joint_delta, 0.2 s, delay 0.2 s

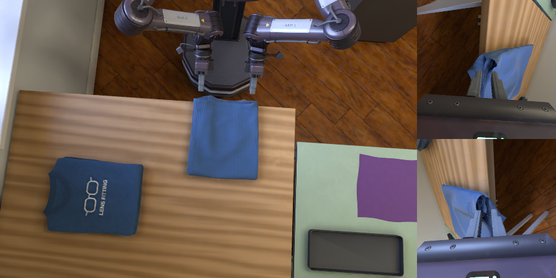R joints 106 17 -126 132 -78 -53 119, 441 -101 854, 75 0 -66, -66 0 -75, 18. L joints 105 20 -125 132 -78 -53 117, 439 105 853, 74 0 -67, 67 0 74, 17. Torso joints 649. Base. Camera 828 -58 2074, -14 0 -99, -6 100 1

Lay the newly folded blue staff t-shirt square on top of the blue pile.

R507530499481556509419500 L506527497482553502426500 B487500499
